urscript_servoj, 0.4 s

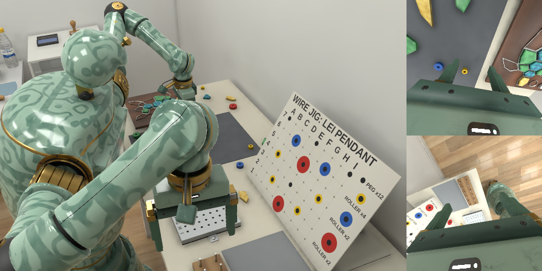R joints 167 68 -117 101 -129 156 -138, 419 -399 314, 0 1 -100, -97 -26 -1, 110. L joints 31 118 -29 139 119 -77 83, 326 409 62, -2 6 -100, -41 91 7, 66. Torso joints 191. Base. Camera 473 -843 812, -6 83 -56, 100 3 -5
servoj([2.9211, 1.1869, -2.0419, 1.7636, -2.2476, 2.7223, -2.4018]) # right
rq_move(0) # right
servoj([0.5381, 2.0550, -0.5148, 2.4329, 2.0757, -1.3465, 1.4477]) # left
rq_move(103) # left
set_torso([0.191])
set_base([0.000, 0.000, 0.0000])

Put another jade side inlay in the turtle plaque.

servoj([2.9208, 1.1891, -2.0418, 1.7639, -2.2488, 2.7228, -2.4033]) # right
servoj([0.0267, 1.9030, 0.1297, 2.4673, 2.0821, -1.4959, 1.2177]) # left
set_base([0.000, 0.000, -0.0001])
